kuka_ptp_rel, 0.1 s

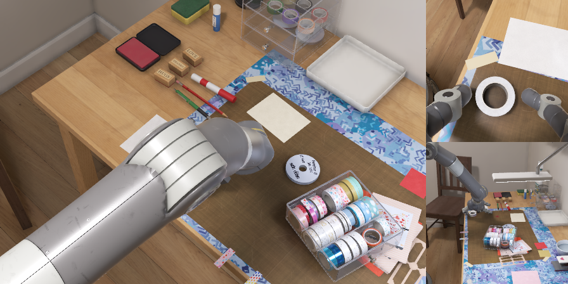R joints -34 71 21 78 11 56 -52, 327 556 28, -55 33 -76, 50 86 1, 62, tips 0 -44 176, 30 123 158, 0 41 178, -30 123 158. Torso joints 801. Camera 394 -210 1170, 2 59 -80, 100 -3 1

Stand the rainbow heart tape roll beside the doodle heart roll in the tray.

PTP_REL {A1 0.01, A2 0.16, A3 -0.02, A4 -0.16, A5 -0.05, A6 0.06, A7 -0.05}
GRIP(62.0)
